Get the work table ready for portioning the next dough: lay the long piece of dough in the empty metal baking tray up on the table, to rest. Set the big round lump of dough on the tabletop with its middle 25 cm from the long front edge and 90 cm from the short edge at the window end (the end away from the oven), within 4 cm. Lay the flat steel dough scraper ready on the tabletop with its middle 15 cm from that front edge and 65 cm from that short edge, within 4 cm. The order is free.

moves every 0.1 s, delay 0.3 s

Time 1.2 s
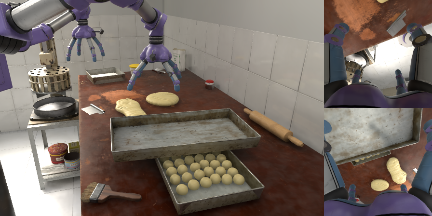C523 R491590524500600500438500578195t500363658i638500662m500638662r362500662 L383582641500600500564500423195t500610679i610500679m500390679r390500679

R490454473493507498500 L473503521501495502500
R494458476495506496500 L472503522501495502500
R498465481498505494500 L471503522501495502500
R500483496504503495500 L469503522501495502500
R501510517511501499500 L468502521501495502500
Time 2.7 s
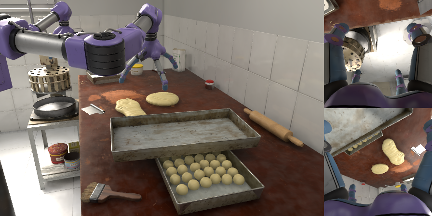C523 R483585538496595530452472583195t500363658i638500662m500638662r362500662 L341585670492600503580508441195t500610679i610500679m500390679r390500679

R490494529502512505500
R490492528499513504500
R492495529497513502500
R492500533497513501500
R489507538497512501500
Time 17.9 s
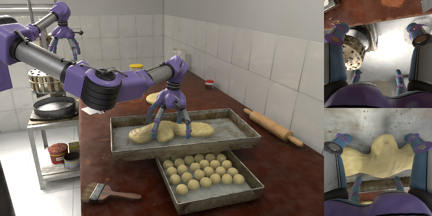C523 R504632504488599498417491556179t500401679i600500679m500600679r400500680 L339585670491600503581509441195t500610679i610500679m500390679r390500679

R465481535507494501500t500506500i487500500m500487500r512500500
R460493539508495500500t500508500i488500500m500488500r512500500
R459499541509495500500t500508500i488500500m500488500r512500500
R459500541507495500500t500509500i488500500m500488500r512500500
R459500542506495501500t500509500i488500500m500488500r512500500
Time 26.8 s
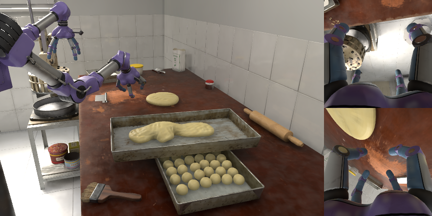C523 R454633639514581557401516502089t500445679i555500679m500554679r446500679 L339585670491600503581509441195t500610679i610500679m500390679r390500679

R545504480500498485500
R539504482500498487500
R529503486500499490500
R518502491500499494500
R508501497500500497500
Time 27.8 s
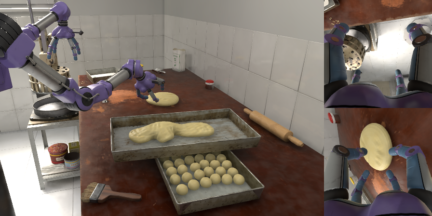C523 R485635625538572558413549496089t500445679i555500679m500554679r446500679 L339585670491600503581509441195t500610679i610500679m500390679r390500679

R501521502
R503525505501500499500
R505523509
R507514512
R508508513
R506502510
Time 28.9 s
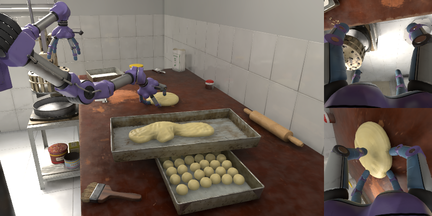C523 R489646631538572558413549496090t500445679i556501679m501555679r446500679 L339585670491600503581509441195t500610679i610500679m500390679r390500679

R502500502t500512500i487499500m499488500r511500500
R502500503t500512500i487499500m499488500r511500500
Rt500512500i486499499m499499499r512500500
R502499503t500512500i500499499m499501499r512500500
R502500503t500512500r512500500
Rt500512500r512500500
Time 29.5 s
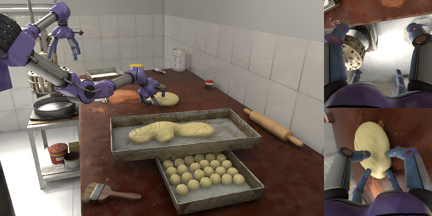C523 R489647631538573557413549496071t500458679i548501680m501549680r456500679 L339585670491600503581509441195t500610679i610500679m500390679r390500679

R501502502t500512500m499500500r512500500
R501503501t500513500r513500500
R500504501t500511500i499499500r513500500
R500505500t500506500r508500500
R500506500t500504499r507500499
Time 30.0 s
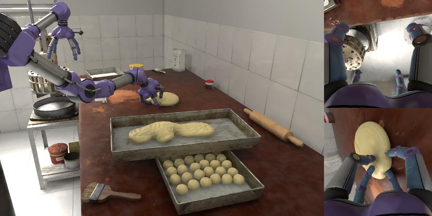C523 R489647632538572558413549496053t500478679i550501679m500551678r474500679 L339585670491600503581509441195t500610679i610500679m500390679r390500679

R500508500t500510495i488500497m500490498r513500493
R500509500t500520488i473500490m500475492r527500482
R500510499t500527481i460500482m501462484r537501471
R500509499t500524483i464500483m501465484r533501474
R500508500i472501487m501472487
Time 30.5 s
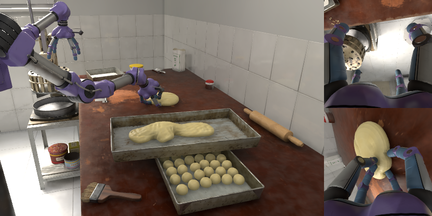C523 R489648631538572558413549496040t500488679i546500678m499547677r486499679 L339585670491600503581509441195t500610679i610500679m500390679r390500679

Rt500520486m501478490r531498476
Rt500520486m501479490r532497476
Ri481502491
Rt500521486
R499506500t500521485r533496474
R496503497500500501500t500522485i481502490m502479490r534496474
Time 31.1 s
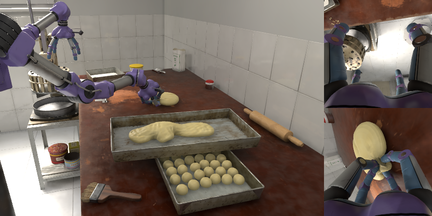C523 R489649631539572558413550497016t500495675i527498671m498530672r491504676 L339585670491600503581509441195t500610679i610500679m500390679r390500679

R491498494499501503500
R487494492499502504500i481502490r535496474
R483491491500502505500t500522484m501479489
R481490489500502505500t500523484i481503490r536496473
R478491487499503505500m501479489r536496472
R475493485499503506500t500523484i481503490m501479489
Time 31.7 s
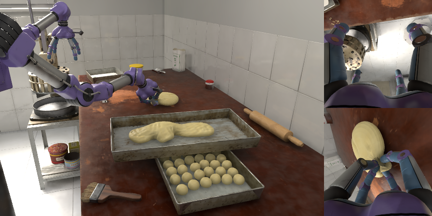C523 R486647629537573557411546498013t500496676i525497671m499529672r491504677 L339585671491600503581509441195t500610679i610500679m500390679r390500679

R472496483500503507500t500524483m501478488r537495471
R471498483500503507500i481502489
R471498483499503506500t500524483r538495471
R471498483499503507500m501478488
R471498482499503507500t500524482i481502489
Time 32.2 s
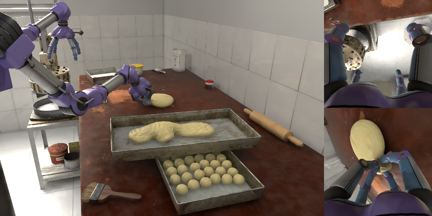C523 R474645622533576555407538504011t500497676i523498671m499528673r491506677 L340585670491600503581509441195t500610679i610500679m500390679r390500679

R471498483500503507500t500525482r539494469
R470498483500503507500i481503489m501478487
R470499483499502507500
R471499482499502507500t500525482i481503489m501477487r540494469
R471498482499503508500
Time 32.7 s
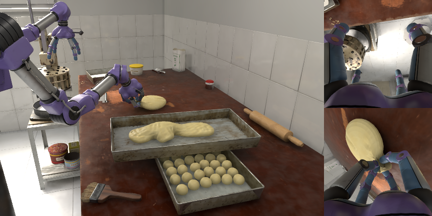C523 R460645614529580553404528510010t500497677i522497671m499527673r491506678 L339585671491600503581509441195t500610679i610500679m500390679r390500679

R470498483499503508500t500526481i481503489
R470499483499503507500i481503489m501477487r541494468
R470499482500503507500
R470499482500503507500t500527481i480503488
R471499482499502508500
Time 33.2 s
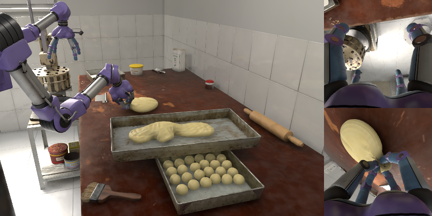C523 R446645606523583551403517515010t500497677i521497671m499527673r491506679 L339585671491600503581509441195t500610679i610500679m500390679r390500679

R471499483499502508500t500528482m501476486r542494467
R471499483499503508500t500529482r544494468
R471500483499503507500t500530481i479502488r545494468
R473501484499503507500t500531480m500475485r547494467
R475502485499502506500i478502487r548493467
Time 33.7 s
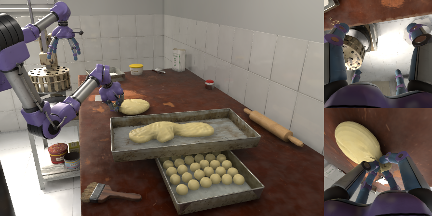C523 R432645597516585550402506521009t500498679i521498672m499526673r491506680 L340585670491600503581509441195t500610679i610500679m500390679r390500679

R477502486499502506500m500474485r549493465
R479503487499502506500r549493464
R481503489499501505500i477503485r549493463
R486503491499500504500
hold
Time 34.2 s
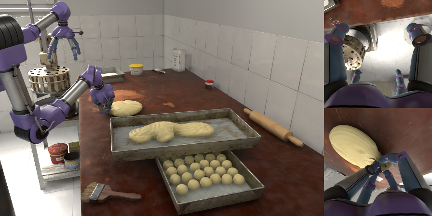C523 R420646590512586549404498527009t500497681i521497673m501526674r493507682 L339585671491600503581509441195t500610679i610500679m500390679r390500679

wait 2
Rt500531480i478503487m499476485r547495465
R496500497t500513490i489503494m499486492r527495481
Rt500488498i506503502m499502501r494496494
R496499497t500467498i516504505m499512504r478496495
R496498497t500467498i516505505m499513505r469496498
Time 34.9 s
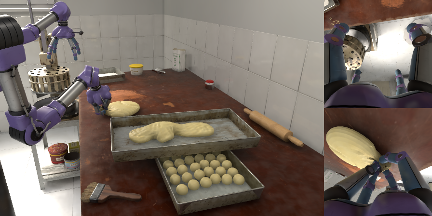C523 R416646588509587549404495527009t500497681i521497673m501525674r493507682 L339585670491600503581509441195t500610679i610500679m500390679r390500679

R496497495500500501500t500471499i513505504m500511504r472497500
R493493492501500503500t500480499i508504503m500504501r486498501
R490488489502500505500t500487499i503502501m500500499r497500500
R488484487502500506500t500501500i493500497m500492497r507500498
R487483488503500507500t500518497i478499491m500480492r521500492
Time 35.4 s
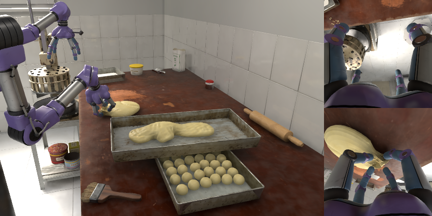C523 R415645587508587549404494527054t500465677i538499679m500538679r465500678 L339585670491600503581509441195t500610679i610500679m500390679r390500679

R488485489503500507500t500504503i498499500m500501501r499500501
R490489491502500506500t500498501i495499499m500496500r504500500
R494494495t500497503i509499504m500511504r489500504
R498498498
Ri506500502
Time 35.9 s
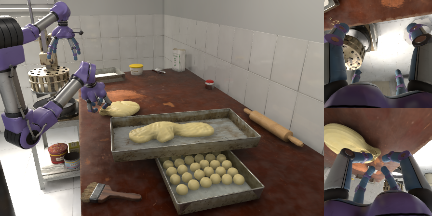C523 R408638581500585553405483527042t500465676i528501675m500527675r474500675 L339585670491600503581509441195t500610679i610500679m500390679r390500679

hold
hold
R500490500t500488500i512500500m500512500r487500500
R499478500501500501500t500476500i524500500m500524500r476500500
R499466499t500468500i533500500m500533500r467500500
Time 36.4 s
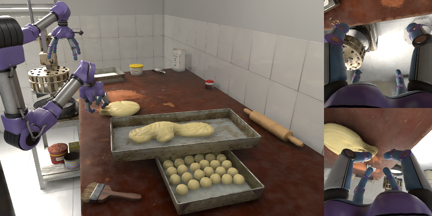C523 R407636580497585553406480527055t500462679i537500679m500537679r463500678 L339585670491600503581509441195t500610679i610500679m500390679r390500679

R499461498500500502500t500465500i537500500m500537500r463500500
R499458499t500467500i538500500m500538500r462500500
R499461499500500501500t500471500i534500500m500534500r466500500
R498470500500500501500i522500499m500521499
R499480500500499501500t500489499i510500499r490500499
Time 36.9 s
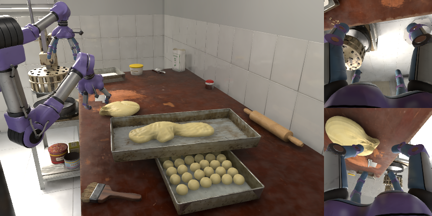C523 R406624579496584554406479527124t500427680i571500680m500571679r429500679 L339585670491600503581509441195t500610679i610500679m500390679r390500679

R500490500500499501500t500494499
hold
Rt500499500
Rt500501500
hold
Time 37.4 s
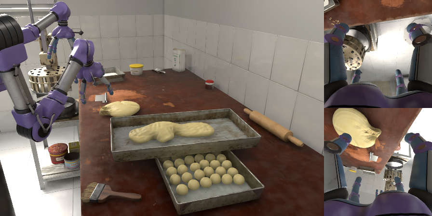C523 R406610579495584555406477526189t500395679i604500679m500604679r395500679 L339585670491600503581509441195t500610679i610500679m500390679r390500679

hold
hold
hold
hold
hold
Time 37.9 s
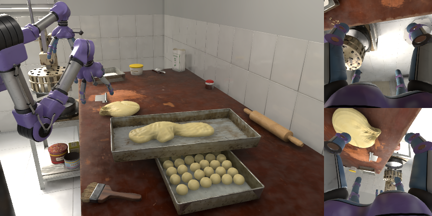C523 R406610579494584555406477526190t500395679i604500679m500604679r395500679 L339585670491600503581509441195t500610679i610500679m500390679r390500679

hold
hold
hold
hold
hold
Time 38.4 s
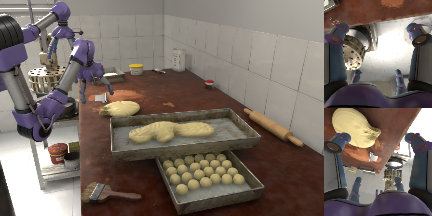C523 R406610579494584555406477526189t500395679i604500679m500604679r395500679 L339585670491600503581509441195t500610679i610500679m500390679r390500679

done
